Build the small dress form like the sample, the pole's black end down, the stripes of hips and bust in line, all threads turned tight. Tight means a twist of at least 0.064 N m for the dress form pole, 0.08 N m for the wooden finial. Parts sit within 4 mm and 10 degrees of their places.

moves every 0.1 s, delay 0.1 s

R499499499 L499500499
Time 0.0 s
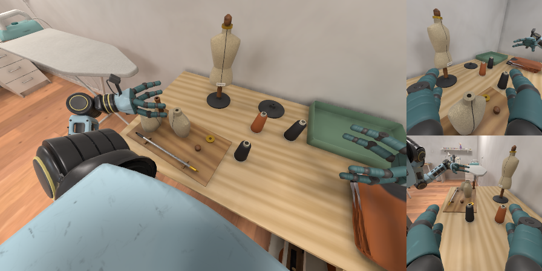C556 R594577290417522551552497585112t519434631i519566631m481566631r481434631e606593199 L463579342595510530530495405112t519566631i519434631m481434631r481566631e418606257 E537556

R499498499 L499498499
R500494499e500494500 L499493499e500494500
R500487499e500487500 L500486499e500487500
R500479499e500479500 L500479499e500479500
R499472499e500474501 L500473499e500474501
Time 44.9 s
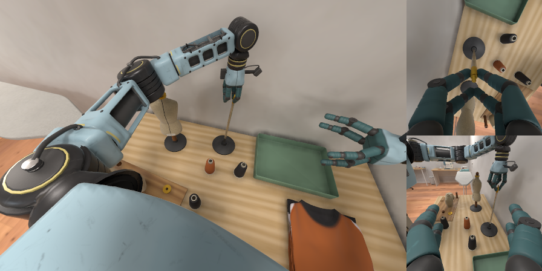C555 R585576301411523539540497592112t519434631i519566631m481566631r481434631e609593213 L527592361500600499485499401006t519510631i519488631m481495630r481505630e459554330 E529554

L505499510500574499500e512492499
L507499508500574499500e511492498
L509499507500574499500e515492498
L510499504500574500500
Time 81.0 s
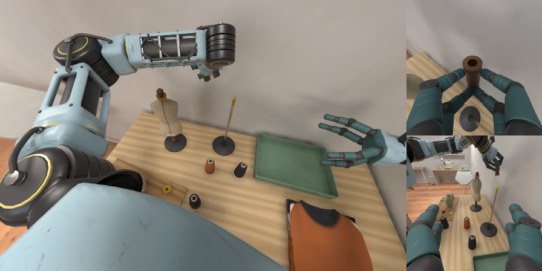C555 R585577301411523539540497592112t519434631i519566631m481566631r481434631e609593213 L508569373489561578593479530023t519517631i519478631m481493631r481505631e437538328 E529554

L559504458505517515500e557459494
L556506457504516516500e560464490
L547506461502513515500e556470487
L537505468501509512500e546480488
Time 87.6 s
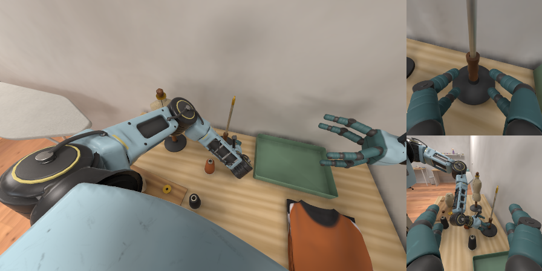C555 R585577301411522539540497592112t519434631i519566631m481566631r481434631e609593213 L533654345494555583600501507048t519532631i519468631m481467631r481532631e480576319 E529554

hold
L499498498
hold
hold
L498493497497493492500
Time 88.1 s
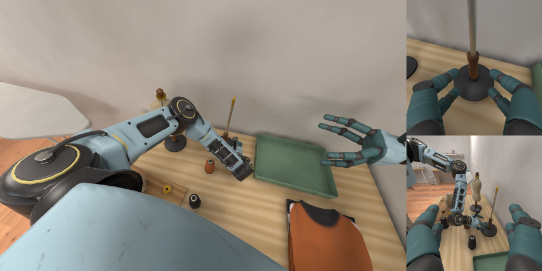C555 R585577301411522539540497592112t519434631i519566631m481566631r481434631e609593213 L533653343493555583600501507048t519532631i519468631m481467631r481532631e481575319 E529554

L496487495494485483500
L493479493490476473500
L491473493488469466500
L490470493487464463500
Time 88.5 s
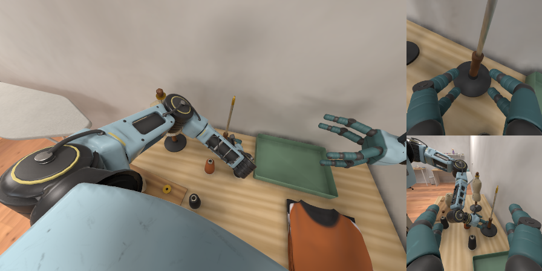C555 R585577301411522539540497592112t519434631i519566631m481566631r481434631e609593213 L532648341491564576594480529048t519532631i519468631m481467631r481532631e475574322 E529554

L489469495487461462500
L488469497488459463500
L488470499489457464500
L487471501490455465500
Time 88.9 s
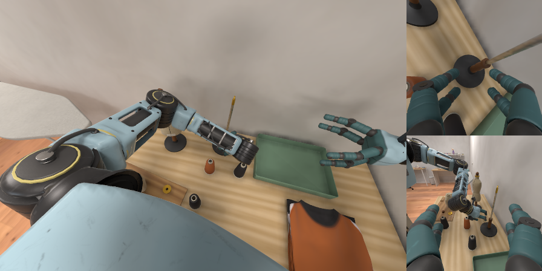C555 R585577301411522539540497592112t519434631i519566631m481566631r481434631e609593213 L529639339490578562557454568048t519532631i519468631m481467631r481532631e464574326 E529554

L486472503491454467500
L486473504491453468500
L485473506492453470500
L485473507492452471500
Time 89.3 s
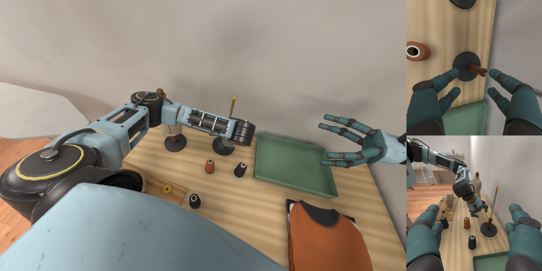C555 R585577301411522539540497592112t519434631i519566631m481566631r481434631e609593213 L525631340491586550506450587048t519532631i519468631m481467631r481532631e456575327 E529554

L484474508493451472500e474502500
L483474509493450473500
L483475510494450474500
L482475512494449474500
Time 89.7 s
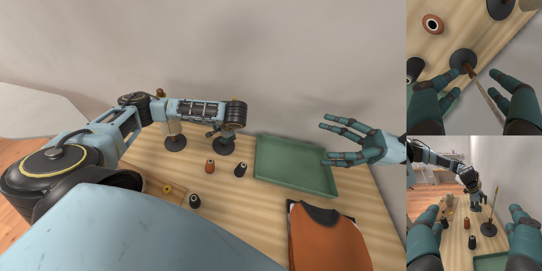C555 R585577301411522539540497592112t519434631i519566631m481566631r481434631e609593213 L520623342495592539446465577048t519532631i519468631m481467631r481532631e448576326 E529554

L482476513495449475500
L480476514495448476500
L480476515495448477500
L479476515496447478500
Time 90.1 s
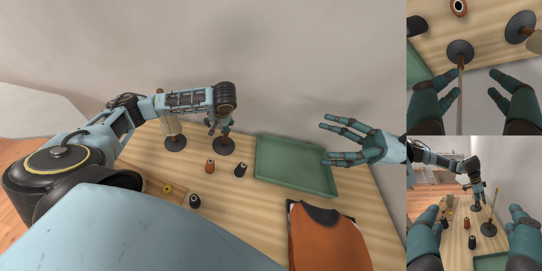C555 R585577301411522539540497592112t519434631i519566631m481566631r481434631e609593213 L514614347502595532404493528048t519532631i519468631m481467631r481532631e438577325 E529554

L479476516496447478500
L478477517497447479500
L477477518497447479500e481498495
L475477520498447479500
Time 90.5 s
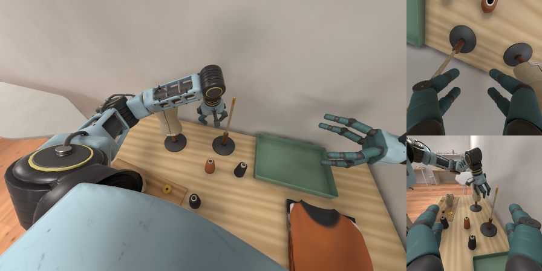C555 R585577301411522539540497592112t519434631i519566631m481566631r481434631e609593213 L508607352507595531406516470048t519532631i519468631m481467631r481532631e432577323 E529554

L474477520499447479500
L473477520499447479500
L472478521500447479500
L470478522500447478500
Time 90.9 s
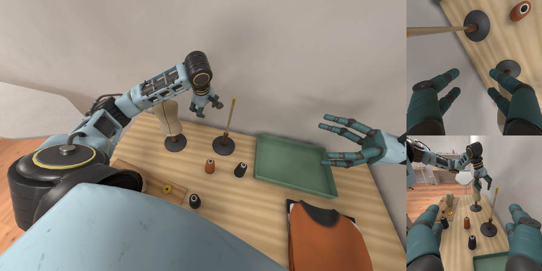C555 R585577301411522539540497592112t519434631i519566631m481566631r481434631e609593213 L500600359510593534444534424048t519532631i519468631m481467631r481532631e426577321 E529554

L469478523501447478500
L467477524502447477500
L465477525503447477500
L462477526505448477500
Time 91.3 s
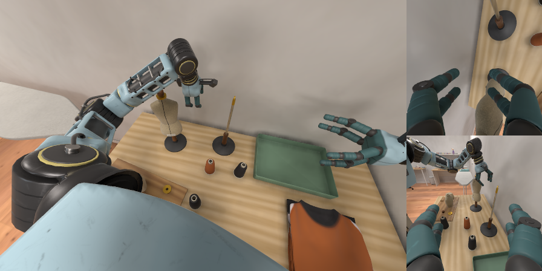C555 R585577301411522539540497592112t519434631i519566631m481566631r481434631e609593213 L491593366511591540496541409048t519532631i519468631m481467631r481532631e422577319 E529554

L459477526505448476500
L455477527507449475500e477495488
L451477528508450474500
L445477528509451474500
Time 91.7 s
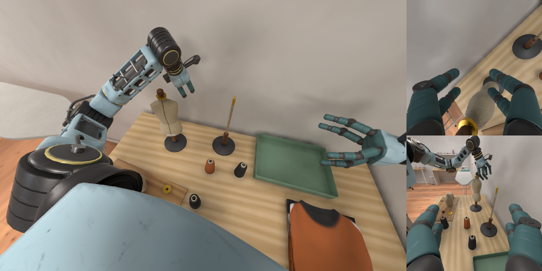C555 R585577301411522539540497592112t519434631i519566631m481566631r481434631e609593213 L478586375508586551556538427048t519532631i519468631m481467631r481532631e415576315 E529554

L440477528510453473500
L435479526510457474500
L432481524510461476500
L430483520509467479500
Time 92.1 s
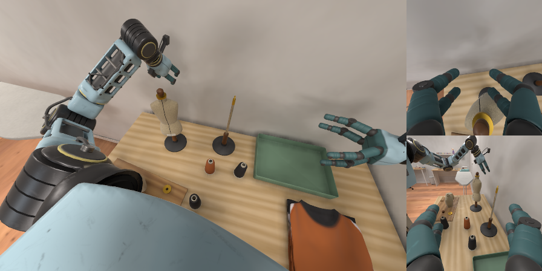C555 R585577301411522539540497592112t519434631i519566631m481566631r481434631e609593213 L456578385503577564595518474048t519532631i519468631m481467631r481532631e404574307 E529554

L430485516508473482500
L437489510507480487500
L448493506505486491500
L466496502
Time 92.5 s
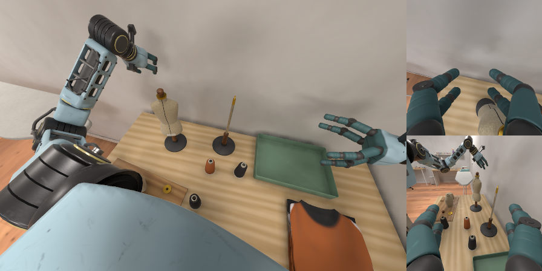C555 R585577301411523539540497592112t519434631i519566631m481566631r481434631e610593213 L436574390500571570600501499048t519532631i519468631m481467631r481532631e402580300 E529554

hold
L494500499500498500500
hold
hold
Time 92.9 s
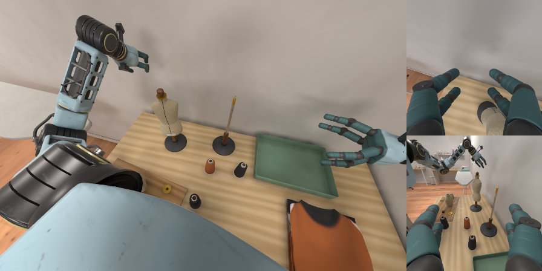C555 R585577301411523539540497592112t519434631i519566631m481566631r481434631e609593213 L431574391498571571600499503048t519532631i519468631m481467631r481532631e402581299 E529554

hold
B500503502
B499512508
B498525517
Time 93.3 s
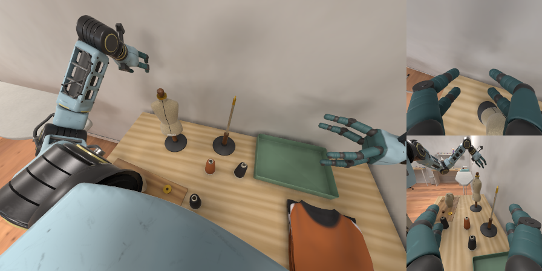C554 R585577302411522539540497592112t519434631i519566631m481566631r481434631e608593214 L431573391497571571600500503048t519532631i519468631m481467631r481532631e400581300 E529554

B497538526
B496549533
B496555537
B495557538
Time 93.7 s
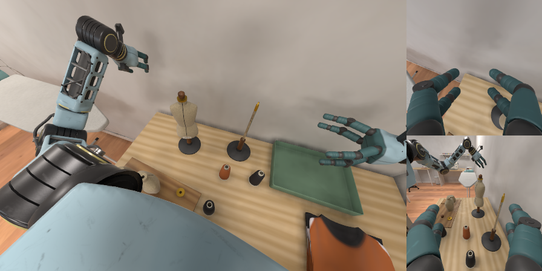C555 R585577302411523539540497592112t519434631i519566631m481566631r481434631e609593213 L431574391498571570600500503048t519532631i519468631m481467631r481532631e401581299 E529554

B495555537
B496550534
L502497496 B497542529
B498531522
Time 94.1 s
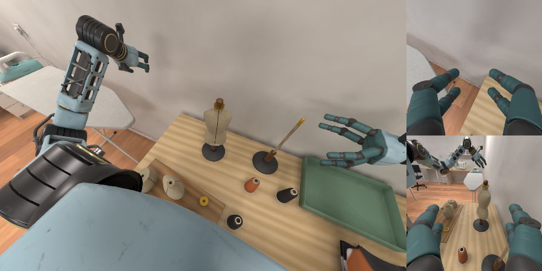C555 R586577301411523539540497592112t519434631i519566631m481566631r481434631e611593212 L432574390498571570600499503048t519532631i519468631m481467631r481532631e403581299 E529554

B499518512
hold
hold
hold
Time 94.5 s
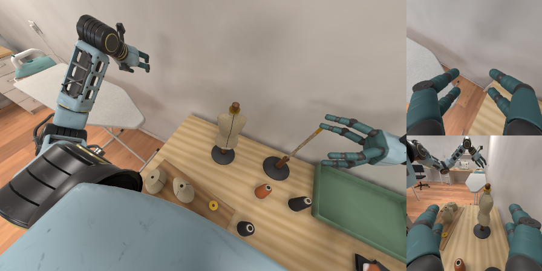C555 R586577301411523539540497592112t519434631i519566631m481566631r481434631e610593212 L432574390498571570600500503048t519532631i519468631m481467631r481532631e402581299 E529554

hold
hold
hold
hold
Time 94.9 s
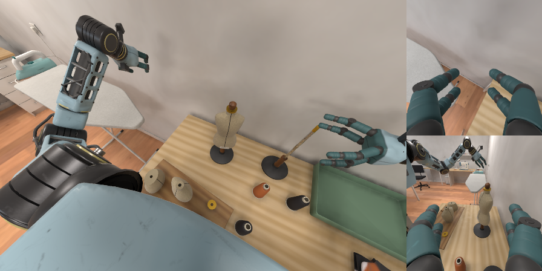C555 R585577301411523539540497592112t519434631i519566631m481566631r481434631e610593213 L431574391498571570600500503048t519532631i519468631m481467631r481532631e402581299 E529554

hold
hold
E493500
E472500
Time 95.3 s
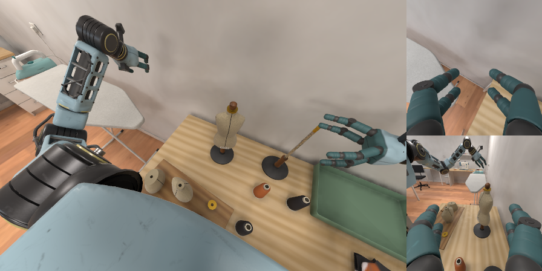C555 R585577302411523539540497592112t519434631i519566631m481566631r481434631e609593213 L431574390498571570600500503048t519532631i519468631m481467631r481532631e401581299 E529554

E439501
E405501
E380502
E370501
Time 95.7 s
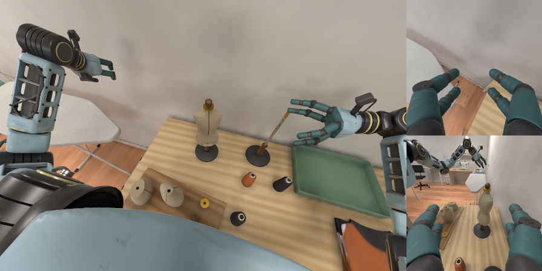C555 R558577325403523509508497600112t519434631i519566631m481566631r481434631e609593249 L384574360475571566594500535048t519532631i519468631m481467631r481532631e385581263 E510555

E377501
E400501
E436501
hold
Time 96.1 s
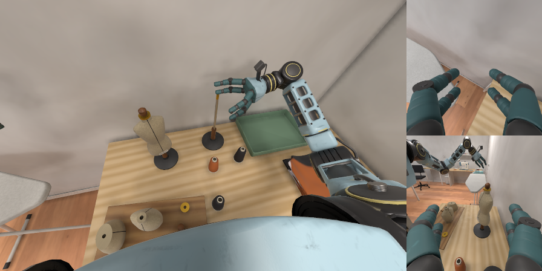C555 R511577340409523465463497593112t519434631i519566631m481566631r481434631e590593295 L339574295449571548568500573048t519532631i519468631m481467631r481532631e382581209 E484555

hold
hold
hold
hold
hold
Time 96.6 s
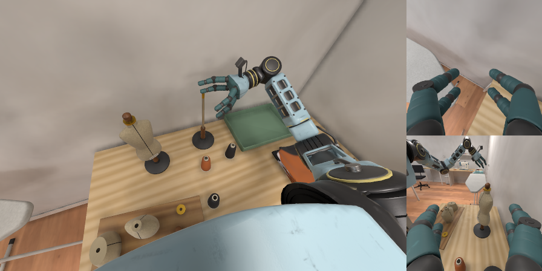C555 R506577341411523461459497591112t519434631i519566631m481566631r481434631e587593299 L336574288447571546565500576048t519532631i519468631m481467631r481532631e384581204 E481555

hold
Lt500508501i500492501m500492501r500508501
Lt500529499i500471499m500472499r500529499
Lt500545492i500451490m500452490r500548491
Lt500548483i500451484m500452484r500548484
Lt500532484i500462481m500462481r500538481
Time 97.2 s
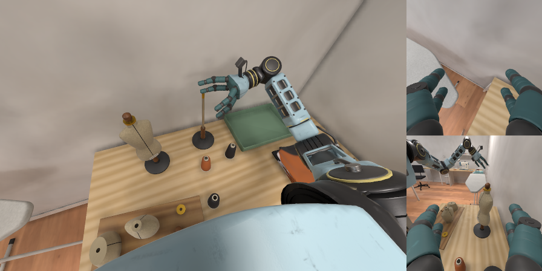C555 R506577341411523461459497591112t519434631i519566631m481566631r481434631e587593299 L336574288447571546565500576112t519576625i519426626m481427626r481573626e384581204 E481555

Lt500519488
hold
Li500497497m500495496
L501500498t500495503i500504503m500506504r500494504
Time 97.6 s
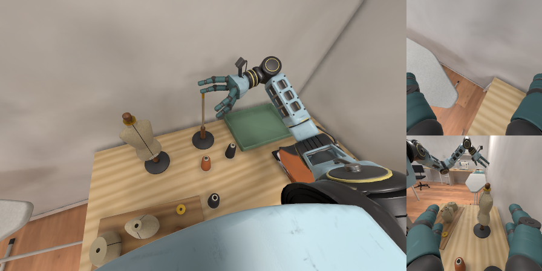C555 R506577341411523461459497591112t519434631i519566631m481566631r481434631e587593299 L336574288447571546565500576112t519595613i519406613m481408615r481594613e384581204 E481555

R508499500501505498500 L505506494501505500500t500486509i500513509m500513509r500487509
R516499501502511495500 L509513488501510501500i500513508m500513508r500487508
R527499502502518491500 L515523479502517502500t500488508i500512507m500511507r500487508
R535498503502523489500 L520529472502521503500t500490506i500511506m500509505r500489507
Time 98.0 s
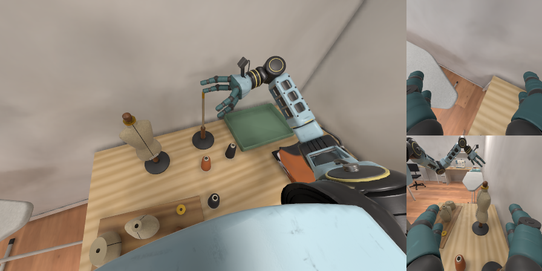C555 R509577341409526467465497594112t519434631i519566631m481566631r481434631e590592297 L338576286450570550570499571112t519582621i519417621m481419623r481583621e386584202 E481555

R540497503502526487500 L522534468503525503500t500494504i500504503r500495504
R541497503501528486500 L522537466503526502500t500496502i500505503r500495503
R540497503500528486500 L522538466503527502500t500499501i500500501r500498501
R538498504499528486500 L522538467503527502500t500496502i500506503m500507503r500492503
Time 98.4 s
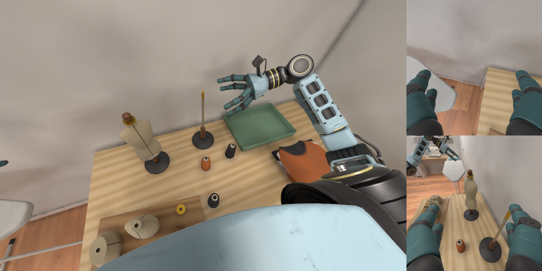C555 R522576344409541498498499600112t519434631i519566631m481566631r481434631e606586284 L346588276465567566588500547112t519574626i519424625m481426626r481574626e402600194 E481555

R538498504498528486500 L522538467504527502500t500499501i500502501m500501501r500497502
R538498504497528486500 L522538468504527501500i500502501m500499500r500501500
R539498503496528486500 L522538467504527500500r500503499
R539499503495529487500 L522538468504527500500r500502499
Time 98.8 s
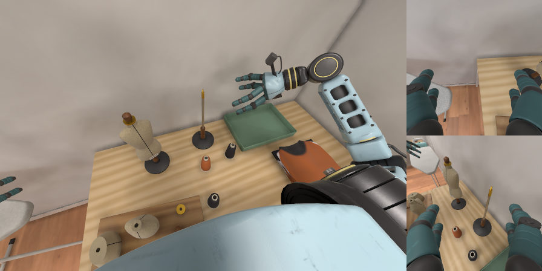C555 R535576347420555524528499596112t519434631i519566631m481566631r481434631e612583275 L353600266486563576598500519112t519573627i519427627m481427627r481572627e414606187 E481555

R539499504494529487500 L523537468504527500500
R539500504493529488500 L523537469504527500500
R534500504493525489500 L522538468504528499500
R528500503494520492500 L522538469504528499500
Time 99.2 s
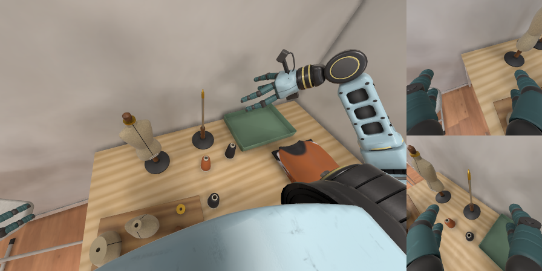C555 R546576348436565541553500585112t519434631i519566631m481566631r481434631e614582272 L360611258506560580600500493112t519573627i519427627m481427627r481573627e420607184 E481555

R518500502496513495500 L522538469504528499500
L522537469504527499500e497491487
L522537469503527498500e492484481
L522537469503528498500e486477477
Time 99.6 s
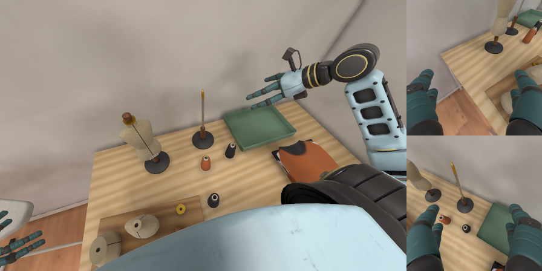C555 R552577349446570546565500576112t519434631i519566631m481566631r481434631e615581270 L368623248531556577593500463112t519573627i519427627m481427627r481573627e422606181 E481555

L522538469503528498500e481474478
L522538470503528498500e477473482
L522538470503527497500e476475488
L522537470502527497500e475478495
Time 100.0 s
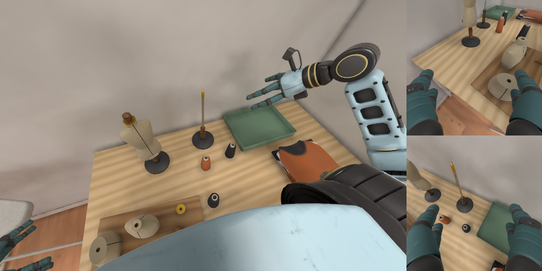C555 R552576349446570546565500576112t519434631i519566631m481566631r481434631e615581271 L376637237557552564575500434112t519573627i519427627m481427627r481573627e415597174 E481555

L522537470502527497500e473480501
L522537470502527497500e472482506
L519532474501523498500e476487508
L515526478501519498500e481490508
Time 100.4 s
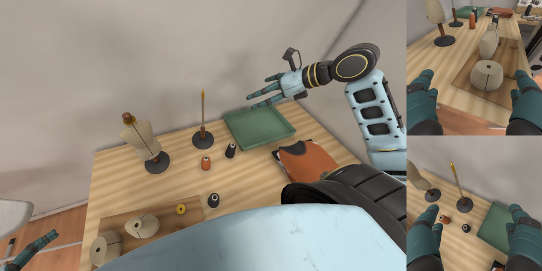C555 R552577349446570546565500576112t519434631i519566631m481566631r481434631e615581270 L384649228575547546553500415112t519573627i519427627m481427627r481573627e407591175 E481555

L510516486500512499500e488494506
hold
hold
hold
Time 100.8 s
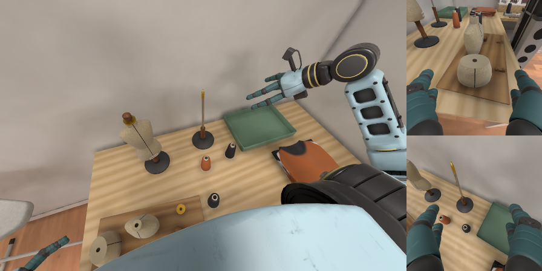C555 R552577349446570546565500576112t519434631i519566631m481566631r481434631e615581270 L386653224580547539544500410112t519573627i519427627m481427627r481573627e404590176 E481555

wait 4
L501500500
hold
hold
L501500500
hold
hold
L509509503
L517518507
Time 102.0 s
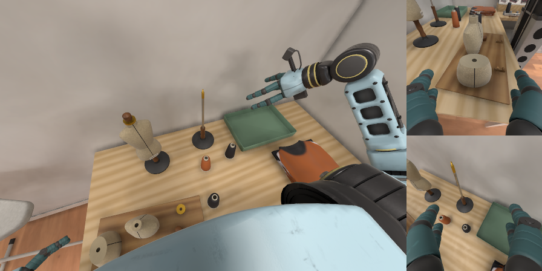C555 R552577349446570546565500576112t519434631i519566631m481566631r481434631e615581270 L387653224580547538544500410112t519573627i519427627m481427627r481573627e404590176 E481555

L526527511501499501500
L529530513
L530530513
L528528513500499500500
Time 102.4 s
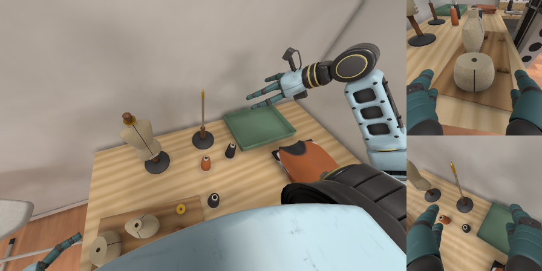C555 R552577349446570546565500576112t519434631i519566631m481566631r481434631e615581270 L394661228579547539544500410112t519573627i519427627m481427627r481573627e408595177 E481555

L524524511
L521521510
L518518508
L515516507
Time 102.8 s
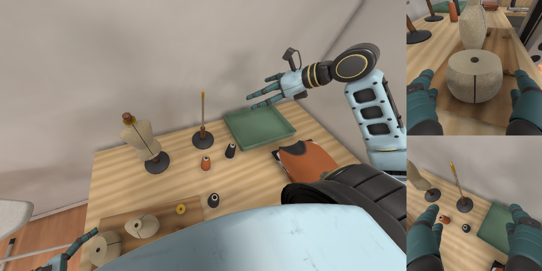C555 R552577349446570546565500576112t519434631i519566631m481566631r481434631e615581270 L401668231579547540545500411112t519573627i519427627m481427627r481573627e411598178 E481555

L511511505
hold
hold
hold
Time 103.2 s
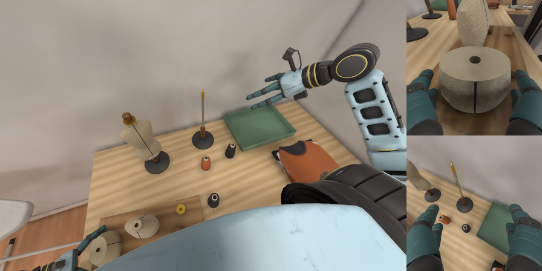C555 R552577349446570546565500576112t519434631i519566631m481566631r481434631e615581270 L405672233579547540545500411112t519573627i519427627m481427627r481573627e413600179 E481555

hold
Lt500494503i500504503m500505503r500495503
hold
Lt500494503i500505503m500506503r500495503
Lt500495501i500506502m500506502r500495502
